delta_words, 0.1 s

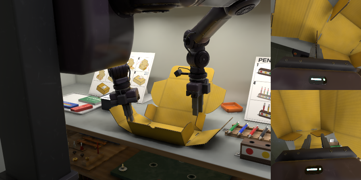R 229 365 1053, 1 100 1, 57 -2 82, 34. L -40 400 1094, 18 98 0, 95 -17 -25, 2. Base. Camera 1264, -1 25 97, 100 5 0

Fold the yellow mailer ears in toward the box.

R left 1 down 6 near 3 tipnear 1 close 1 L right 3 down 3 away 6 tipnear 6 cw 4 tipleft 7 close 2 B500500500
